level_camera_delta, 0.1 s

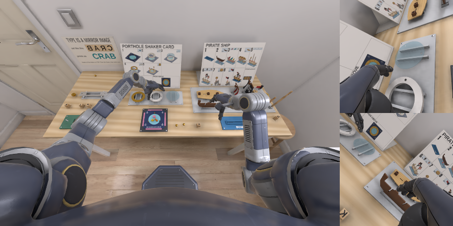R 256 524 350, 0 100 0, -18 0 98, 96, tips 15 -12 123, 21 106 124, 4 106 125, -13 107 122, -28 104 102. L -108 623 540, 0 100 0, -78 0 -62, 96, tips 15 6 125, 23 -123 116, 4 -124 122, -9 -37 59, -21 -38 54. Base. Head 0 58. Camera 667, 0 85 53, 100 0 0

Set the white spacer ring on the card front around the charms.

R500500500500500500500 L500516500500500500500t500500500i500500500m500500500r500500500l501500501 B500500500
